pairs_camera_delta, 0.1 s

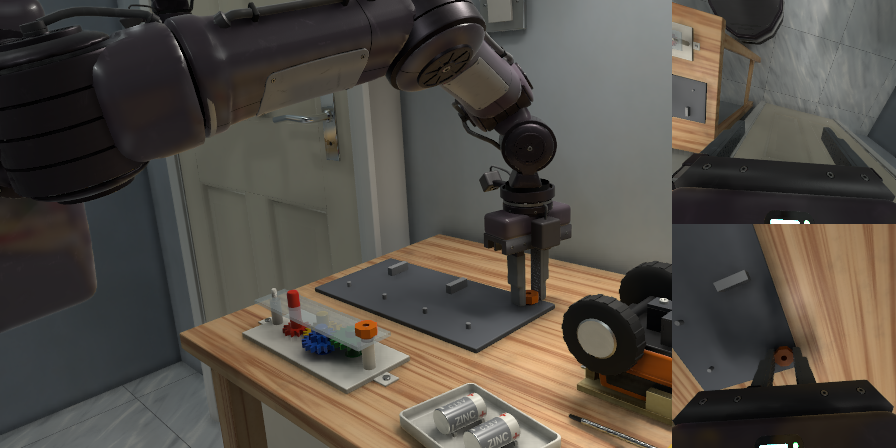R 266 95 879, 9 96 27, 90 -20 38, 25. L -269 -216 1136, 9 96 27, -75 -11 65, 110. Base. Camera 373, -9 -96 -28

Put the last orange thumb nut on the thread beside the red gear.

R: position x=-3 y=-11 z=-3 rotation rx=-0.1 ry=-1.0 rz=-0.2 grip=-6 | L: position x=+0 y=+0 z=+0 | base forward=+0 left=+0 turn_left=+0.0
